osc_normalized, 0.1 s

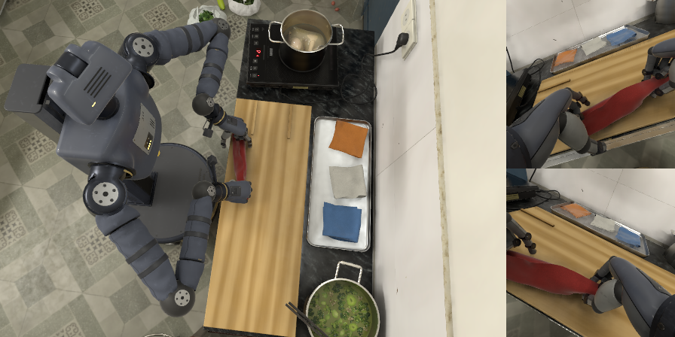R 415 -76 778, 1 31 -95, 100 5 3, 1, tips 15 32 124, 17 52 125, 7 44 67, -10 41 60, -21 40 55. L 381 72 789, 3 -30 -95, -99 -10 0, 54, tips 15 0 124, 15 -94 125, 6 -44 74, -10 -40 66, -21 -39 60. Base. Camera 473 -404 2007, -2 31 -95, 100 9 1

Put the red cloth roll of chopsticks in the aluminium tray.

[0.000, 0.000, 0.000, 0.000, 0.000, 0.000, 1.00, 0.000, 0.000, 0.000, 0.000, 0.000, 0.000, 0.000, 0.000, 0.000, 0.000, 0.000, 0.000, 0.000, 0.000, 0.000, -0.003, -0.002, -0.024, 0.000, 0.000, 0.000, -0.13, 0.000, 0.000, 0.000, 0.000, 0.000, 0.000, 0.000, 0.000, 0.000, 0.000, 0.000, 0.000, 0.000, 0.000, 0.000, 0.000, 0.000, 0.000]
